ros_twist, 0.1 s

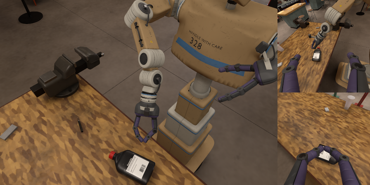R 570 48 295, 56 39 -73, 57 -82 1, 0, tips 0 -8 146, 0 7 147. L 349 174 535, 41 -68 -61, -89 -44 -12, 126, tips 0 75 146, 0 -74 147. Camera 817 264 962, -46 -45 -77, -70 72 0

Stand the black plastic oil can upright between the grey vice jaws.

right_twist: {linear: {x: -0.006, y: -0.029, z: 0.013}, angular: {x: -0.01, y: 0.00, z: -0.05}}
right_gripper: {position: 0.000}
right_thumb: {thumb_x: 0.000, thumb_y: 0.012, thumb_z: -0.018}
right_index: {index_x: 0.000, index_y: -0.039, index_z: -0.032}
left_twist: {linear: {x: 0.023, y: -0.014, z: -0.017}, angular: {x: 0.00, y: 0.00, z: 0.00}}
left_gripper: {position: 0.126}
left_thumb: {thumb_x: 0.000, thumb_y: 0.000, thumb_z: 0.000}
left_index: {index_x: 0.000, index_y: 0.000, index_z: 0.000}
